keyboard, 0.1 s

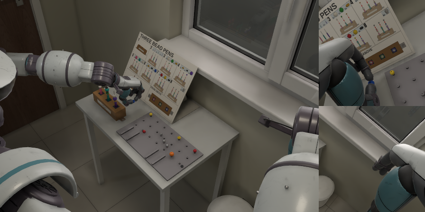R 345 648 507, -1 100 0, 64 1 77, 119, tips 21 -14 152, 30 130 154, 6 130 155. L -119 980 1117, 4 100 5, -70 7 -71, 0, tips 25 -43 133, 27 -72 136, 9 -54 84. Base. Camera 1823, 0 67 74, 100 0 0

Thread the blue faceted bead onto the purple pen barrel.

L> a17 r10 w8 e2 x1
